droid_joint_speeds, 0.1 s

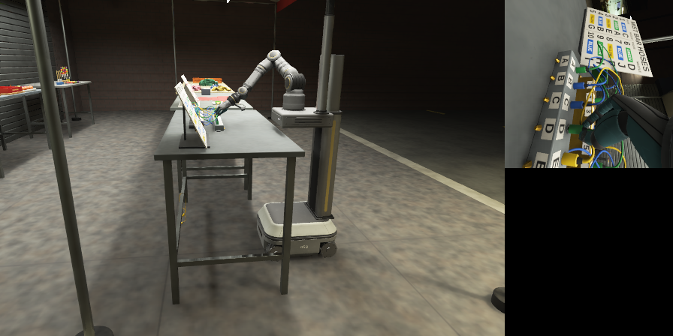R joints 76 55 57 124 -18 -17 -89, 521 -97 887, 54 -31 -78, 66 74 16, 0, tips 9 32 104, 13 49 106, 5 37 60. Torso joints 577. Base. Camera 621 1943 1203, -15 -94 -31, -99 15 2

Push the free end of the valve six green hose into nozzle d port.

[0.01, 0.04, -0.01, -0.02, -0.04, 0.01, -0.01, 1.00, 0.003, 0.034, -0.004, 0.006, -0.024, 0.003, 0.000, 0.000, 0.000, 0.000, 0.000, 0.000, 0.00]
